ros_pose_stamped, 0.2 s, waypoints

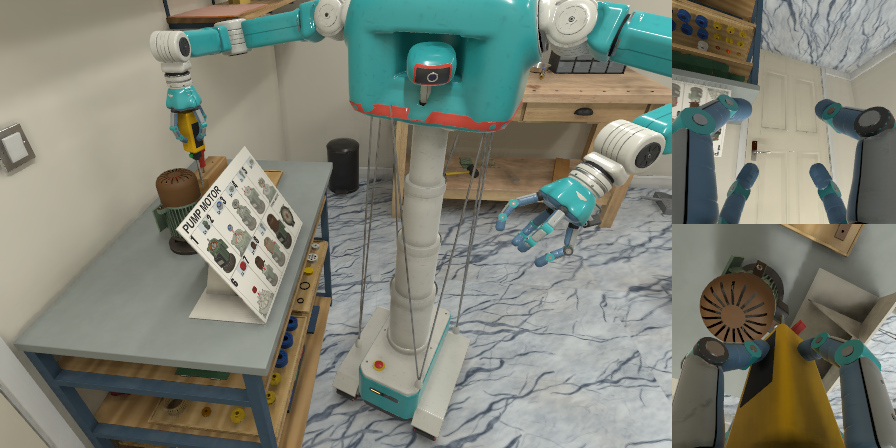R 384 -520 1154, 1 0 -100, 0 100 0, 35, tips 0 -24 121, 24 0 121, 0 24 121, -25 0 122. L 434 300 1117, 50 -50 -71, 15 86 -49, 70, tips 0 42 123, 42 0 123, 0 -41 123, -42 0 123. Base. Camera 1047 297 1528, -71 -42 -56, -49 87 -3
right_pose: {position: {x: 0.3837, y: -0.5195, z: 1.1542}, orientation: {x: -0.002, y: 1.000, z: -0.001, w: 0.003}}
right_gripper: {position: 0.0353}
right_thumb: {thumb_x: 0.0000, thumb_y: -0.0245, thumb_z: 0.1213}
right_index: {index_x: 0.0236, index_y: 0.0000, index_z: 0.1212}
right_middle: {middle_x: 0.0000, middle_y: 0.0242, middle_z: 0.1213}
right_ring: {ring_x: -0.0250, ring_y: 0.0000, ring_z: 0.1216}
left_pose: {position: {x: 0.4342, y: 0.3003, z: 1.1174}, orientation: {x: 0.001, y: 0.926, z: -0.267, w: 0.268}}
left_gripper: {position: 0.0696}
left_thumb: {thumb_x: 0.0000, thumb_y: 0.0415, thumb_z: 0.1234}
left_index: {index_x: 0.0422, index_y: 0.0000, index_z: 0.1229}
left_middle: {middle_x: 0.0000, middle_y: -0.0414, middle_z: 0.1231}
left_ring: {ring_x: -0.0419, ring_y: 0.0000, ring_z: 0.1231}
base: {forward: 0.0000, left: 0.0000, turn_left: 0.000}

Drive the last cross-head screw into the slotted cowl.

right_pose: {position: {x: 0.3586, y: -0.5565, z: 1.1542}, orientation: {x: -0.010, y: 1.000, z: 0.001, w: 0.004}}
right_gripper: {position: 0.0209}
right_thumb: {thumb_x: 0.0000, thumb_y: -0.0018, thumb_z: 0.1094}
right_index: {index_x: -0.0094, index_y: 0.0040, index_z: 0.1010}
right_middle: {middle_x: -0.0010, middle_y: -0.0107, middle_z: 0.0984}
right_ring: {ring_x: 0.0110, ring_y: 0.0040, ring_z: 0.0966}
left_pose: {position: {x: 0.4339, y: 0.3007, z: 1.1179}, orientation: {x: -0.001, y: 0.924, z: -0.268, w: 0.275}}
left_gripper: {position: 0.0699}
left_thumb: {thumb_x: 0.0000, thumb_y: 0.0417, thumb_z: 0.1235}
left_index: {index_x: 0.0419, index_y: 0.0000, index_z: 0.1229}
left_middle: {middle_x: 0.0000, middle_y: -0.0406, middle_z: 0.1229}
left_ring: {ring_x: -0.0416, ring_y: 0.0000, ring_z: 0.1233}
base: {forward: 0.0002, left: 0.0000, turn_left: 0.000}
